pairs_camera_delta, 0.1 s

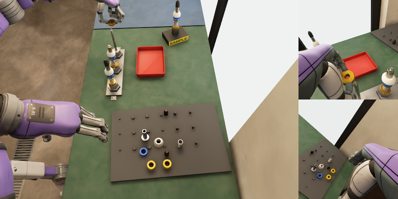R -158 70 460, 4 51 86, 98 -18 6, 96, tips 15 -12 123, 21 106 124, 4 106 125, -13 107 122. L -157 -317 913, 3 79 61, -100 1 4, 15, tips 17 -25 106, 17 -67 108, 6 -44 66, -10 -42 59. Base. Camera 806, -4 -51 -86

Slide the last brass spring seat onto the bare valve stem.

R: position x=+0 y=+0 z=+0 | L: position x=-4 y=+10 z=-1 rotation rx=-0.1 ry=+0.0 rz=+0.0 grip=-4 thumb thumb_x=+0 thumb_y=-1 thumb_z=-1 index index_x=+0 index_y=+4 index_z=-2 middle middle_x=+0 middle_y=+0 middle_z=+1 ring ring_x=+0 ring_y=+0 ring_z=+0
